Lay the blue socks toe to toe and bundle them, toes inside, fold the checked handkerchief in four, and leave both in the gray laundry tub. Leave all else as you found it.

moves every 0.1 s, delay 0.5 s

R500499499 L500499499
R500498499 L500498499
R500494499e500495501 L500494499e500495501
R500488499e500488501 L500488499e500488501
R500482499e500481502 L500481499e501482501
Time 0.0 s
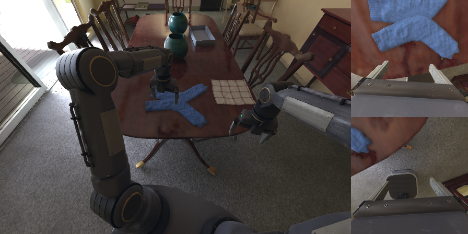C551 R568631323500600500595500468110e576540252 L483635380500600500595500468110e450549314

R500478499e500479501 L500477499e501479500
R499473499e500478499 L500472499e500477499
R499472499e500478499 L500472499e500478499
R500475499e500479500 L500476499e500479500
R500478500e500479501 L500478499e500479501
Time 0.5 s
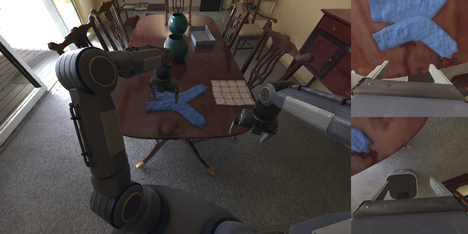C551 R568631323500600500595500468110e576540252 L483635380500600500595500468110e450549314

R500478500e500479501 L499478499e500479501
R500479499e500479501 L499478499e501479501
R500478499e500478501 L500478499e501479501
R500479499e500478501 L500479499e501479502
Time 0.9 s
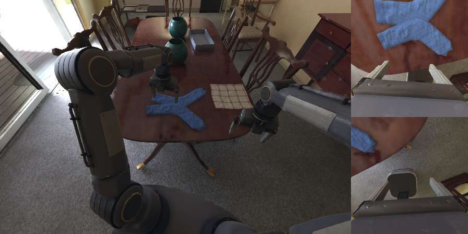C551 R568629323500600500595500468110e576540251 L483633380500600500595500468110e450549313

R500478499e500478501 L500478499e500478501
R500478499e500478501 L499478499e500479501
R500477499e500478501 L500477499e500478501
R500477499e500478501 L500477499e501478501
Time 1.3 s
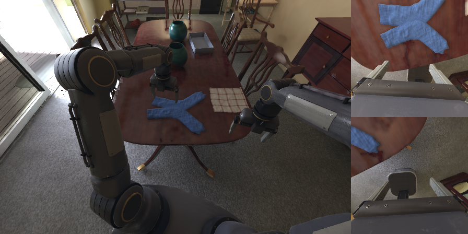C551 R568629323500600500595500468110e576540251 L483633380500600500595500468110e450549313

R500477499e500478501 L500476499e501478501
R500478499e500478501 L500477499e501479501
R500478499e500479501 L500478499e500479501
R499479499e500479501 L500479499e501480501
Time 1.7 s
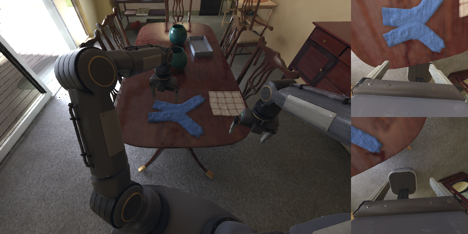C551 R568629323500600500595500468110e576540251 L483633380500600500595500468110e450549313

R499480499e500479502 L500480499e501480502
R500484499e500479503 L500484499e501480503
R500490499e500485503 L500490499e501487503
hold
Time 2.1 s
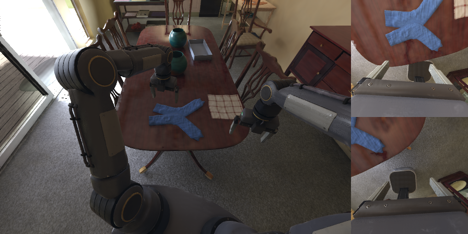C551 R568629323500600500595500468110e576540251 L483633380500600500595500468110e450549313

hold
hold
hold
hold
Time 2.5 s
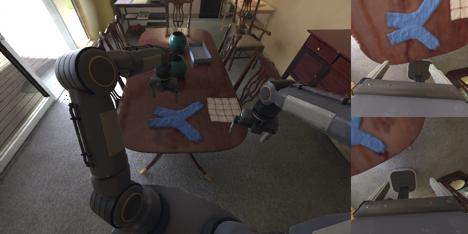C551 R568630323500600500595500468110e576540252 L483634380500600500595500468110e450549314

B502500502
B512500510
B527500522
L500501502 B542500535
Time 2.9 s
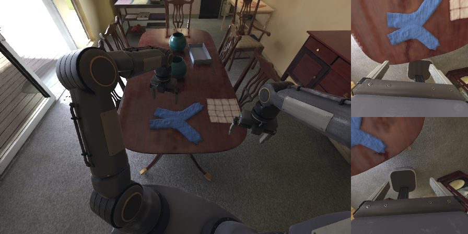C551 R568631323500600500595500468110e576540252 L483635380500600500595500468110e450550314

R501501502 B553500545
B558500549
B560500551
B554501546
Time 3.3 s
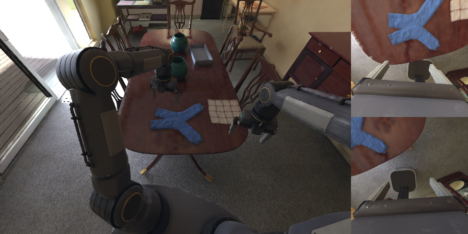C551 R568631324500600500595500468110e576540252 L484634381500600500595500468110e451550315

B544501538
B531500526
B516499514
hold
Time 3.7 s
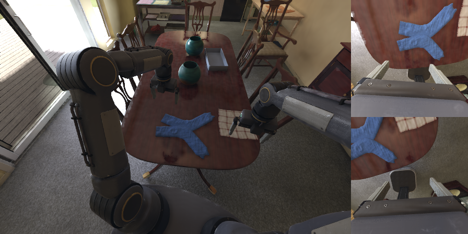C551 R568631323500600500595500468110e575540248 L483635380500600500595500468110e451550312

hold
hold
hold
hold
